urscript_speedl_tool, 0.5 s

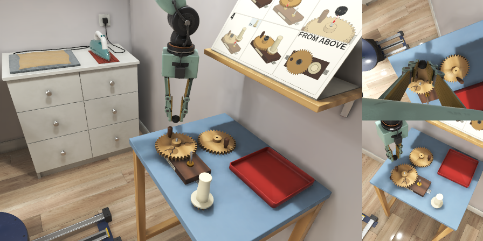R 12 486 815, -1 100 0, 100 1 3, 29. Camera 594, 3 53 85, 100 -6 0

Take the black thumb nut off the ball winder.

speedl(in_tool([0.067, -0.004, 0.126, 0.00, 0.00, 0.80]), a=5)
rq_move(225)
